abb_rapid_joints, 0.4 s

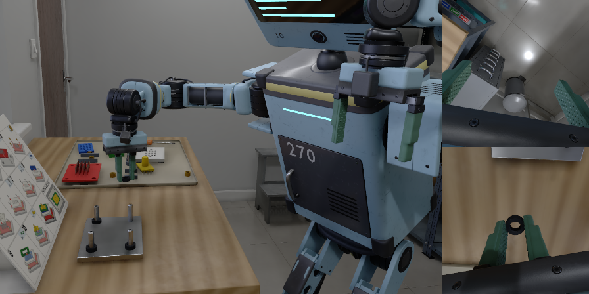R joints 100 69 -76 110 -93 94 -40, 447 -379 102, -1 0 -100, 99 -17 -1, 23. L joints 10 128 43 122 -45 89 -129, 331 277 338, 0 0 -100, 0 100 0, 110. Torso joints 442. Base. Camera 898 630 491, -59 -76 -26, -80 60 5
T_ROB_R: MoveAbsJ [99.6,69.4,-75.7,110.1,-93.2,93.9,-40.1], vmax, fine, tool0;
T_ROB_R: g_MoveTo 22.7;
T_ROB_L: MoveAbsJ [10.2,128.0,42.7,122.5,-45.2,89.3,-129.2], vmax, fine, tool0;
T_ROB_L: g_MoveTo 110.0;
Set_torso [442.2];
Set_base [0.0,0.0,0.0];

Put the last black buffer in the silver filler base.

T_ROB_R: MoveAbsJ [102.6,56.2,-77.2,107.8,-93.5,96.1,-29.5], vmax, fine, tool0;
T_ROB_R: g_MoveTo 14.9;
T_ROB_L: MoveAbsJ [10.4,128.0,42.8,122.5,-45.1,89.3,-129.1], vmax, fine, tool0;
